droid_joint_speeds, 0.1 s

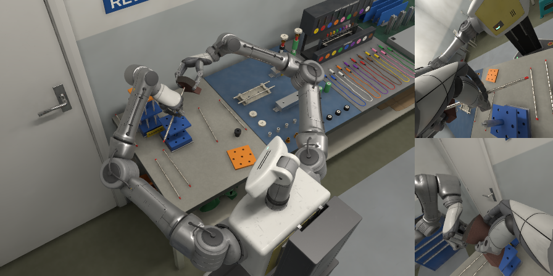R joints 83 68 -51 95 136 -55 33, 634 -119 337, -43 73 -53, 86 51 0, 37, tips 13 19 135, 25 73 136, 7 71 136, -11 71 132. L joints 87 30 -36 81 120 -103 -73, 597 -27 262, 14 -23 -96, 86 51 0, 0, tips 18 -42 121, 20 -59 122, 7 -49 67, -11 -47 60. Torso joints 568. Base. Camera -240 538 1362, 47 -42 -78, -65 -76 1

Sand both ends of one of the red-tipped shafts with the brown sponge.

[0.10, -0.35, -0.01, -0.44, -0.13, -0.12, -0.07, 0.79, 0.000, 0.000, 0.000, 0.000, 0.000, 0.000, 0.000, 0.000, 0.000, 0.000, 0.000, 0.000, 0.01, 0.00, 0.00, 0.03, 0.00, 0.01, 0.03, 1.00, 0.000, 0.000, 0.000, 0.000, 0.000, 0.000, 0.000, 0.000, 0.000, 0.000, 0.000, 0.000, 0.000, 0.000, 0.000, 0.00]
